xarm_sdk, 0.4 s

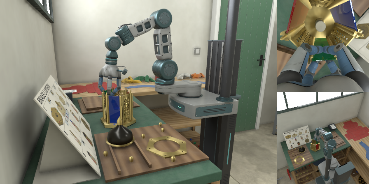R 551 19 139, 13 1 -99, 98 -17 12, 3, tips 0 -11 156, 11 0 156, 0 11 156, -11 0 156. Base. Camera 693 1013 394, -28 -93 -24, -96 30 -1
arm.set_servo_cartesian([551.3, 18.7, 138.6, 172.9, -1.7, 80.4])
arm.set_gripper_position(14)
arm.move_thumb(0.0, -10.8, 155.7)
arm.move_index(10.8, 0.0, 156.0)
arm.move_middle(0.0, 10.8, 156.2)
arm.move_ring(-10.9, 0.0, 156.1)
base.move(0.0, 0.0, 0.0)

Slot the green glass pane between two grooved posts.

arm.set_servo_cartesian([550.4, 18.8, 127.9, 172.8, -1.8, 80.4])
arm.set_gripper_position(0)
arm.move_thumb(0.0, 11.3, 140.8)
arm.move_index(-23.5, 0.0, 128.5)
arm.move_middle(1.0, -25.1, 127.3)
arm.move_ring(23.4, 0.0, 128.6)
